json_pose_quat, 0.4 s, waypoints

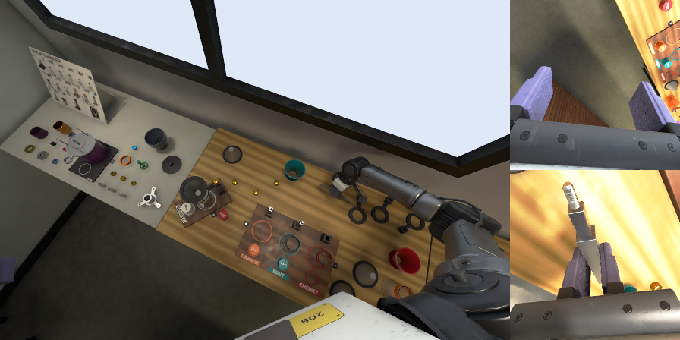R 303 -435 103, -24 24 -94, -22 93 29, 15. L 313 410 622, 0 0 -100, 0 -100 0, 94. Base. Head -20 69. Camera 213 -19 962, 34 -12 -93, -34 -94 0
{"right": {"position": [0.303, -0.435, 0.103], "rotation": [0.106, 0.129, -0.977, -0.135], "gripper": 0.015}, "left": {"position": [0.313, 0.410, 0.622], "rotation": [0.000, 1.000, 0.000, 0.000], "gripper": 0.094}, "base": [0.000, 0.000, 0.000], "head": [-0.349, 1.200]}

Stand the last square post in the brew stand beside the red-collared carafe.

{"right": {"position": [0.250, -0.401, 0.127], "rotation": [0.264, -0.017, -0.949, -0.173], "gripper": 0.000}, "head": [-0.348, 1.200]}
